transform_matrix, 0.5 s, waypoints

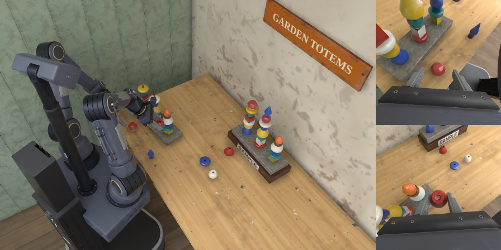R 390 -70 187, 39 -46 -80, -76 -65 0, 42. L 377 158 70, 20 -60 -78, -95 -32 0, 72. Base. Camera -353 -837 1428, 50 40 -76, 62 -78 0
right matrix: 0.524 -0.757 0.391 0.390 -0.604 -0.653 -0.456 -0.070 0.601 0.003 -0.799 0.187; gripper: 0.042
left matrix: 0.252 -0.947 0.199 0.377 -0.733 -0.321 -0.599 0.158 0.631 0.005 -0.775 0.070; gripper: 0.072
base: 0.000 0.000 0.000

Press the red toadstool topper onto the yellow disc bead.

right matrix: 0.721 -0.377 0.582 0.480 -0.292 -0.926 -0.238 0.045 0.628 0.002 -0.778 0.308; gripper: 0.032
left matrix: 0.252 -0.947 0.199 0.377 -0.734 -0.321 -0.598 0.158 0.631 0.004 -0.776 0.070
